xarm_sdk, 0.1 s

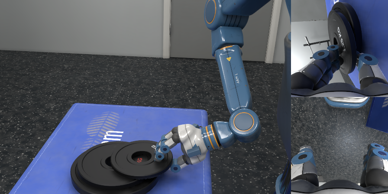R 447 -55 699, 0 0 -100, 0 100 0, 115, tips 0 -72 116, 15 70 117, -15 70 117. L 61 446 464, -9 91 -40, 4 -40 -91, 7, tips 0 28 119, 15 -2 115, -15 -1 114. Camera -691 357 973, 89 15 -42, 17 -99 -1
right.set_servo_cartesian([447.4, -55.3, 698.9, -180.0, 0.0, 180.0])
right.set_gripper_position(850)
right.move_thumb(0.0, -71.6, 115.8)
right.move_index(15.3, 70.4, 117.4)
right.move_middle(-15.3, 70.4, 117.4)
left.set_servo_cartesian([60.6, 446.1, 464.3, -113.8, -0.1, 5.6])
left.set_gripper_position(49)
left.move_thumb(0.0, 27.6, 118.6)
left.move_index(15.0, -2.0, 115.3)
left.move_middle(-15.5, -1.4, 114.4)

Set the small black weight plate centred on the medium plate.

right.set_servo_cartesian([447.3, -55.4, 698.9, -180.0, 0.0, 180.0])
left.set_servo_cartesian([60.6, 443.3, 454.1, -116.7, 0.0, 5.7])
left.set_gripper_position(0)
left.move_thumb(0.0, 26.6, 118.6)
left.move_index(15.0, -2.0, 116.3)
left.move_middle(-15.5, -1.4, 115.4)
